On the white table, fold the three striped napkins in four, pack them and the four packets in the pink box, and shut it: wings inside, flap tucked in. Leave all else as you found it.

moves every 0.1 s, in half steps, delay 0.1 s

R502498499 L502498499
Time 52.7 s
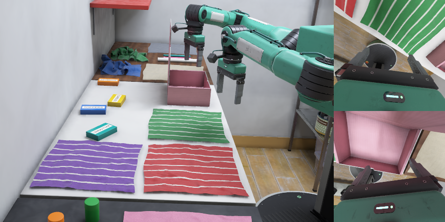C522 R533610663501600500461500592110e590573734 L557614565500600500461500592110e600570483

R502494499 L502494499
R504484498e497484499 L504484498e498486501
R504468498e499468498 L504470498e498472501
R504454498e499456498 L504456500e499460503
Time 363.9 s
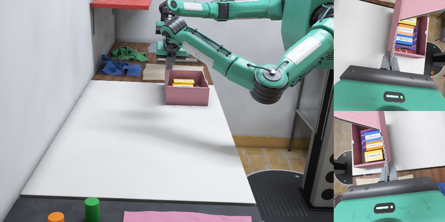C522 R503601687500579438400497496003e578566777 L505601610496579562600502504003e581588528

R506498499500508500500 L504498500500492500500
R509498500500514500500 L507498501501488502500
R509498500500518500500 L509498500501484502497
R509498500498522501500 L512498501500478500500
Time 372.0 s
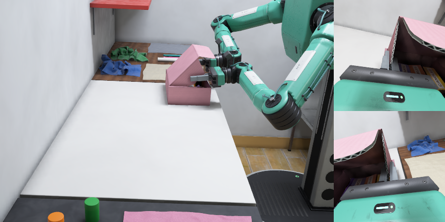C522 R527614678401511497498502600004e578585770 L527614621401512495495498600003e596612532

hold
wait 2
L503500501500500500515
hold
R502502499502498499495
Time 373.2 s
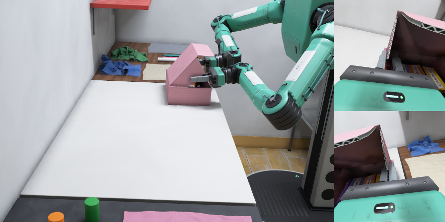C522 R527615678401511497497502600002e578585770 L527615621401512495495498600018e596612532

L523494502
L535494503e505502497
L546492502e508504498
L560492500e513508496
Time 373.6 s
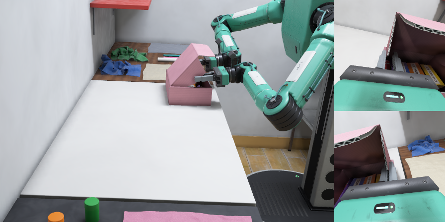C522 R527615678401511496496502600002e578585770 L532614621401512495495498600019e597612532

L565494493499500498500
L549498472501502493500
L522500454502502490500
L508500465
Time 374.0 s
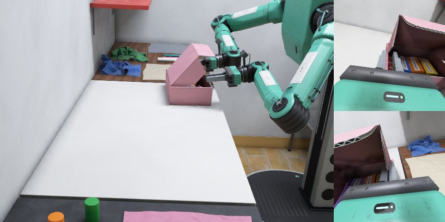C522 R527615678401511496496502600002e578584770 L543613617401515496496498600018e601613529

L503500488501500497500
hold
hold
hold
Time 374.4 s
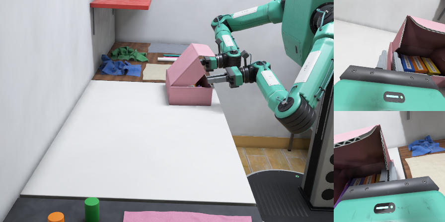C522 R527615678401511496496502600002e578584770 L543613614402518497496497600018e604611524

hold
L502498490500500500482
L501500479501500497500
L498502468503502492500e509468464
L491500460505502487500
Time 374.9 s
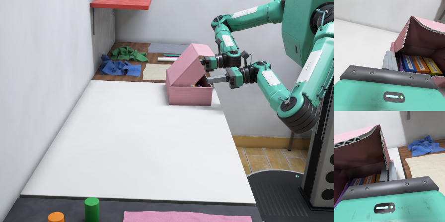C522 R527615678401511496496502600002e578584770 L543614611402519497496497600000e605609522

L480490454504504480500
L471480454505504473500
L464470462506504471500
L462464472507506472500
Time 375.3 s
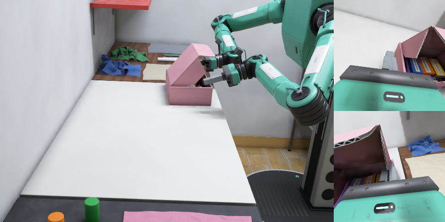C522 R527615678401511496496502600002e578585770 L537610601407538501498493600000e607595510

L463462484507506472500
L471466494507504470500
L474468502507504470500e467454501
L478468504506506471500
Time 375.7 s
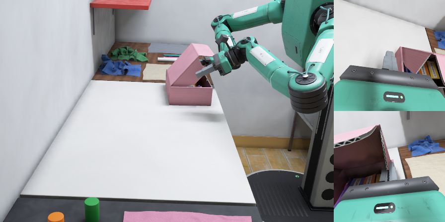C522 R527615678401511496496502600002e578585770 L530604599416554506500489599000e604587508

L480466505506506471500
L480468505507504470500
L480470505507504470500
L484474508507506470500
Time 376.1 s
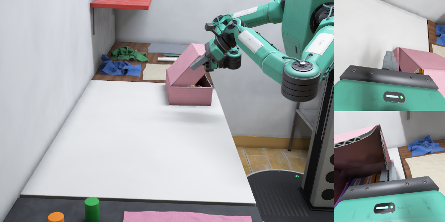C522 R527615678401511496496502600002e578584770 L525597600430571512501484599000e597579509

L484480512507506470500
L483482520506506471500
L484484537506506471500
L486486554506504471500
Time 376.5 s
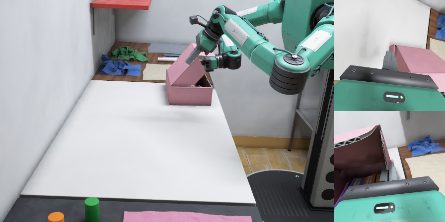C522 R527615678401511496496502600002e578585770 L521592605451585520501478598000e587574515

L488488566507504472500
L488490571506504475500
L488496571505504478500e446494562
L489500570505502482500
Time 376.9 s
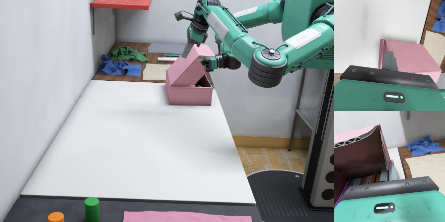C522 R527615678401511496496502600002e578585770 L518591617467591524500475597000e577574525

L489506570503502488500
L491512569501502493500
L491518569502500495500
L493522563503500496500
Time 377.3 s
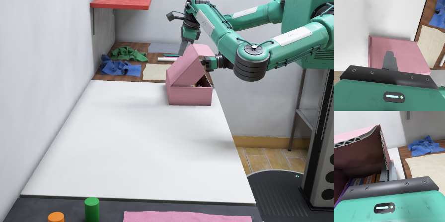C522 R527615678401511496496502600002e578585770 L516593632476594526499473596000e568574539

L500528545501502497500
L510530526501502497500
L519524511
L520514504
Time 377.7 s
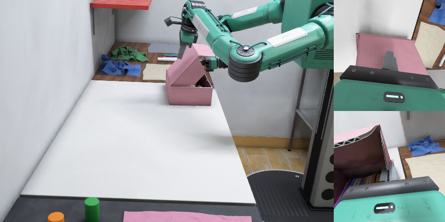C522 R527615678401511496496502600002e578585770 L516599641479594527499472596000e565577547

L513506498
hold
hold
hold
L506498499
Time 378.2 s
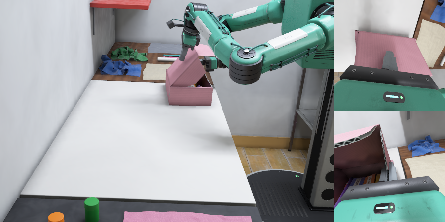C522 R527615678401511496496502600002e578585770 L518601641479594527499472596000e566579546

L509498500
L511498499
L511500499
L511500499
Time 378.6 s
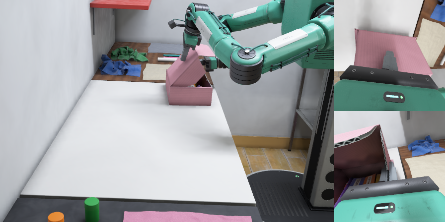C522 R527615678401511496496502600002e578585770 L519601641479594527499472596000e566579546

L509498500
L507498501
L504498500
hold
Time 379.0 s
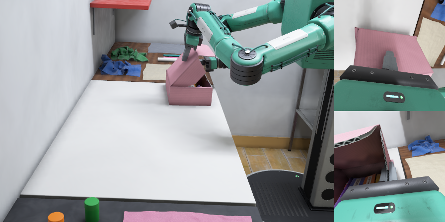C522 R527615678401511496496502600002e578585770 L521601641479594527499472596000e566579545

hold
R500500500499502498516
hold
hold
hold
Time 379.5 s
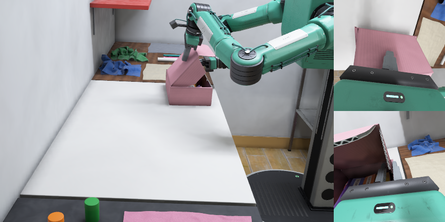C522 R526615678401512497497502600018e578585770 L521601641479594527499472596000e566579545

hold
hold
R509496500
R518496500
R530496501e501500502
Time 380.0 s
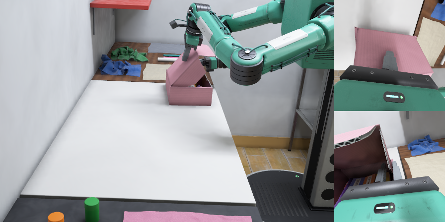C522 R527615678401512497497502600018e578585770 L521601641479594527499472596000e566579545

R537494502
R545492500
R551494500
R548494499e502510495
